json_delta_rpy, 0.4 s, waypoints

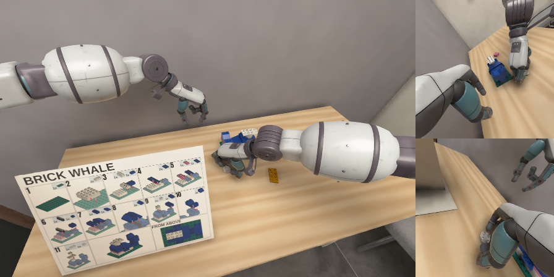R 630 12 0, -1 0 -100, 50 86 0, 22, tips 24 28 133, 25 88 135, 9 55 93. L 753 172 137, 1 -1 -100, -42 91 -1, 21, tips 21 -29 153, 23 -87 154, 9 -54 93. Base. Head 11 46. Camera 226 15 596, 68 13 -72, 19 -98 0

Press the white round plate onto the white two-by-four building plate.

{"right": {"position": {"x": 0.0, "y": 0.1, "z": 0.0}, "grip": 0.13, "thumb": {"thumb_x": 0.0, "thumb_y": 5.0, "thumb_z": 0.0}, "index": {"index_x": 0.0, "index_y": -5.0, "index_z": 0.0}, "middle": {"middle_x": 0.0, "middle_y": 0.1, "middle_z": -0.1}}, "left": {"position": {"x": 0.2, "y": 0.1, "z": 0.0}, "thumb": {"thumb_x": 0.1, "thumb_y": -0.1, "thumb_z": 0.0}, "index": {"index_x": -0.1, "index_y": 0.2, "index_z": 0.0}, "middle": {"middle_x": -0.4, "middle_y": 0.1, "middle_z": -0.6}}, "base": {"forward": 0.1, "left": 0.0, "turn_left": 0.0}, "head": {"pan": -0.1, "tilt": 0.1}}
